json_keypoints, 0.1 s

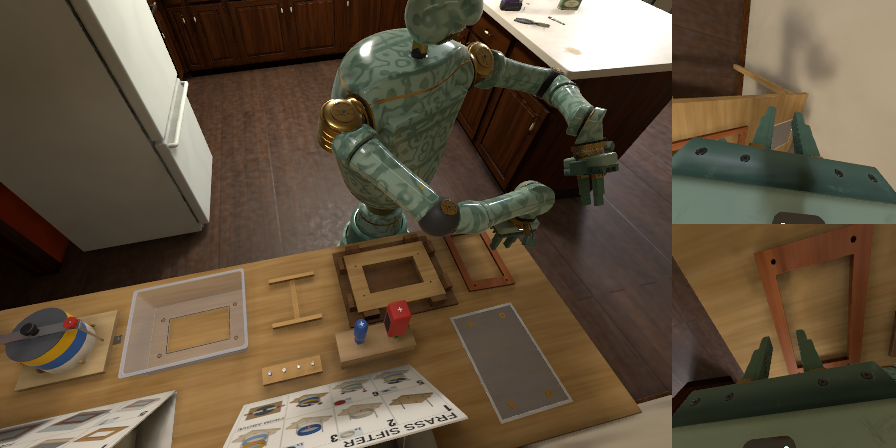R 432 87 52, 0 -1 -100, -46 -89 1, 35. L 524 254 217, 65 -27 -71, 66 -28 70, 24. Base. Camera 582 -626 854, -51 35 -78, 60 80 -2
{"right": {"points": [432.2, 87.7, 171.6, 444.4, 111.2, 51.4, 419.6, 62.6, 51.8]}, "left": {"points": [445.9, 285.9, 302.1, 538.3, 247.6, 232.3, 509.4, 259.8, 201.2]}, "base": [0.0, 0.0, 0.000]}

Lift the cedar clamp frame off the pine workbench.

{"right": {"points": [432.4, 91.1, 146.3, 445.8, 116.5, 26.2, 419.1, 64.1, 26.5]}, "left": {"points": [445.9, 285.9, 302.1, 538.4, 247.6, 232.3, 509.5, 259.8, 201.2]}, "base": [0.2, 0.2, 0.000]}
